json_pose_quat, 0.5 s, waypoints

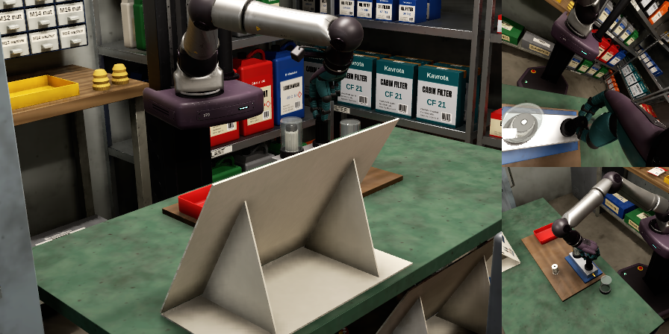R 541 77 137, 1 1 -100, -96 29 0, 18, tips 15 29 124, 25 62 126, 7 62 126, -10 43 56, -22 42 51. Base. Camera 1927 -962 629, -81 49 -34, 53 85 -3
{"arm": {"position": [0.541, 0.077, 0.137], "rotation": [0.004, -0.597, 0.802, 0.001], "gripper": 0.018, "thumb": [0.015, 0.029, 0.124], "index": [0.025, 0.062, 0.126], "middle": [0.007, 0.062, 0.126], "ring": [-0.010, 0.043, 0.056], "little": [-0.022, 0.042, 0.051]}, "base": [0.000, 0.000, 0.000]}

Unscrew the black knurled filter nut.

{"arm": {"position": [0.540, 0.075, 0.137], "rotation": [-0.003, -0.615, 0.789, 0.002], "gripper": 0.004, "thumb": [0.015, 0.033, 0.123], "index": [0.024, 0.059, 0.125], "middle": [0.007, 0.060, 0.125], "ring": [-0.011, 0.043, 0.056], "little": [-0.022, 0.042, 0.050]}}
